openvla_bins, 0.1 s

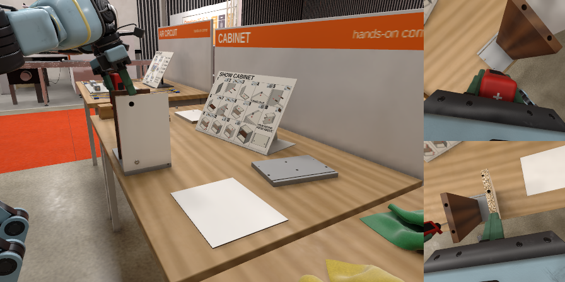R -227 -143 769, 30 83 46, 47 29 -83, 0. L -329 -172 962, 29 94 17, -49 30 -82, 42. Base. Camera 1139, 1 -94 -33

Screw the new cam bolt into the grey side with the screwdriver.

128 128 128 128 128 128 0 130 129 125 128 130 128 73 128 128 128
